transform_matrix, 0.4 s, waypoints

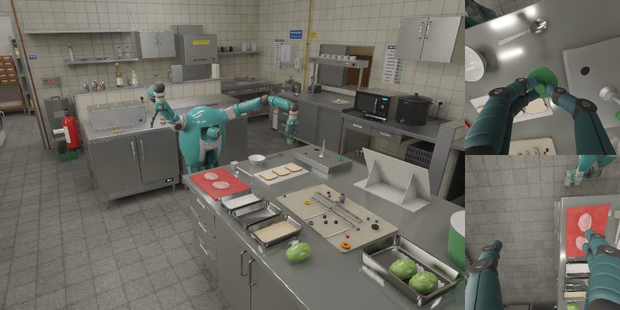R 385 -456 444, 0 0 -100, 0 100 0, 126, tips 0 -75 146, 12 74 147, -12 74 147. L 500 531 214, -1 -4 -100, 32 95 -4, 8, tips 0 13 145, 12 -13 146, -12 -11 146. Base. Camera 2277 -995 1003, -81 45 -38, 49 87 -1
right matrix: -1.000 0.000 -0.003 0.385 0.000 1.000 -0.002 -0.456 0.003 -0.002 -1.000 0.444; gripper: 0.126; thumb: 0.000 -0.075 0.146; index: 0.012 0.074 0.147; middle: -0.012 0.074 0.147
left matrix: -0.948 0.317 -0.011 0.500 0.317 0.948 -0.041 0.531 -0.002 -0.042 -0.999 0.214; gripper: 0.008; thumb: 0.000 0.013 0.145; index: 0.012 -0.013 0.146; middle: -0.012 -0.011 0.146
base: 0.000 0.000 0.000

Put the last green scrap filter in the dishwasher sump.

left matrix: -0.948 0.317 -0.012 0.500 0.317 0.947 -0.039 0.531 -0.001 -0.040 -0.999 0.214; gripper: 0.000; thumb: 0.000 0.005 0.142; index: 0.012 -0.006 0.144; middle: -0.012 -0.006 0.144
base: 0.005 0.067 0.000
